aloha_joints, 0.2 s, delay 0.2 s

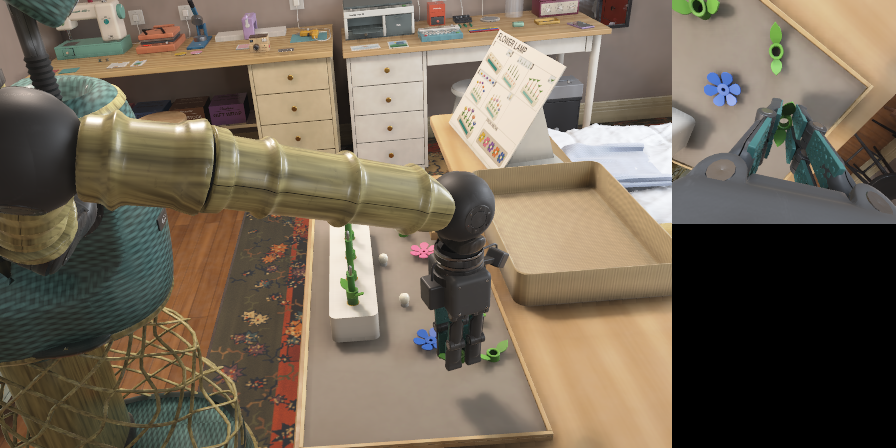R joints 144 47 23 99 122 66 7, 737 -442 81, 1 0 -100, 29 -96 0, 16. Torso joints 506. Base. Camera 615 -1110 673, -4 87 -49, 100 0 -9
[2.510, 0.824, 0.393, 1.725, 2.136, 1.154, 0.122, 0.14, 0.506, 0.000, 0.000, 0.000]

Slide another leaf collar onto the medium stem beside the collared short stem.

[2.612, 0.760, 0.367, 1.840, 2.197, 1.145, 0.472, 0.00, 0.506, 0.000, 0.000, 0.000]
